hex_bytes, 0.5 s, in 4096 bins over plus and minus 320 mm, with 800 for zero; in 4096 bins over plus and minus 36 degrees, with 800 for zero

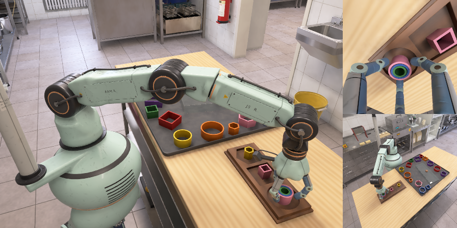R 323 662 559, 3 100 -1, 79 -2 62, 55, tips 0 -35 146, 31 17 146, -31 18 146. Base. Camera 705, -1 56 83, 100 1 0

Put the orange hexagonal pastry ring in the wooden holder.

8F587670E7FD80F794AD58008167FD7E47F27FD8247EB7FD800800800
